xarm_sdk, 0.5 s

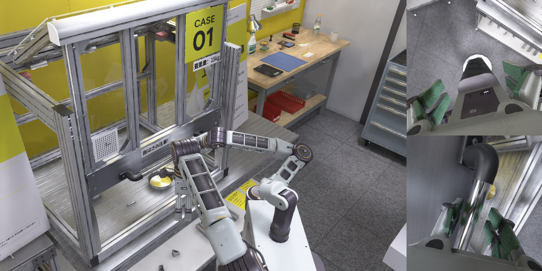R 324 -635 421, 52 -52 -68, -48 47 -74, 56. L 351 -43 625, 0 0 -100, 0 -100 0, 112. Camera 353 877 1555, -5 -82 -57, -100 2 5
right.set_servo_cartesian([324.4, -635.0, 420.6, -132.6, -0.1, -134.6])
right.set_gripper_position(423)
left.set_servo_cartesian([350.6, -42.7, 624.7, -179.9, 0.1, 0.0])
left.set_gripper_position(850)

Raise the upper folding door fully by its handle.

right.set_servo_cartesian([328.5, -640.1, 415.1, -132.6, -0.4, -134.8])
right.set_gripper_position(3)
left.set_servo_cartesian([350.6, -42.5, 624.6, -179.9, 0.1, 0.0])
